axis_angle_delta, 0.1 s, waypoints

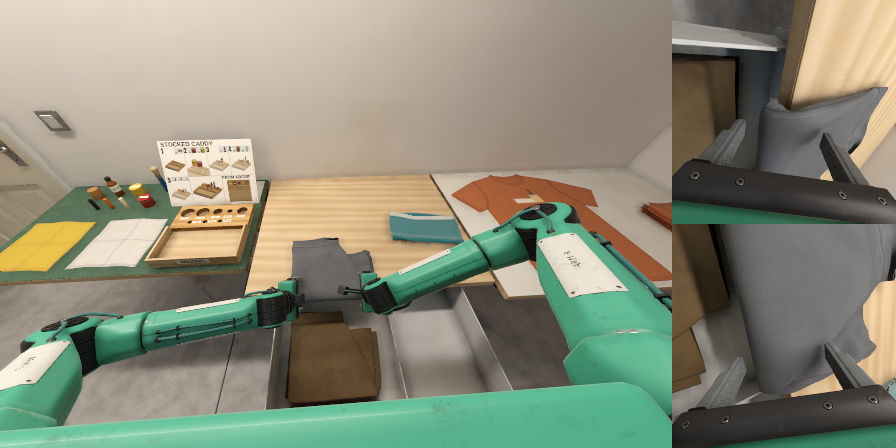R 513 -119 162, 54 9 -84, 84 1 54, 95. L 506 97 167, 58 -21 -79, 81 0 59, 90. Base. Camera 137 -5 878, 70 -4 -71, -6 -100 0

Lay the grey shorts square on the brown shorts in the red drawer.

right position: 1.6 0.0 -0.7; rotation: -0.11 0.99 -0.08 0.2; gripper: 9.2
left position: 1.6 0.0 -0.8; rotation: 0.58 0.26 -0.77 0.7; gripper: 8.7
base: 0.1 0.0 0.0
